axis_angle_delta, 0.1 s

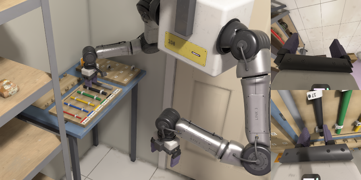R 131 -591 858, 0 -1 -100, 94 34 0, 40. L 275 110 933, 0 0 -100, 0 100 0, 94. Base. Camera 1010 742 1903, -55 -61 -57, -75 66 2

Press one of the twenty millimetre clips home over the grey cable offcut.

right position: -4.3 0.0 0.6; rotation: 0.97 0.22 0.12 0.1; gripper: 4.4
left position: 0.0 0.0 0.0
base: 0.0 0.0 0.0
